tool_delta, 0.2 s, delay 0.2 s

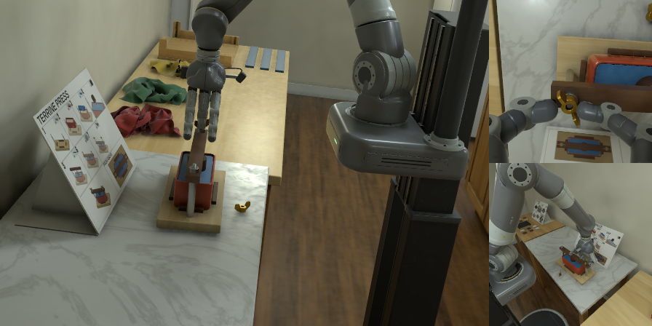R -44 650 1838, 0 100 0, 0 0 -100, 20, tips 0 -26 158, 30 125 157, 0 17 161, -30 125 157. Base. Camera 1654, 4 38 93, 99 -11 0

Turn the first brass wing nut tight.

R500500500500500500491t500503498i500493506m500493497r500495504 B500500500
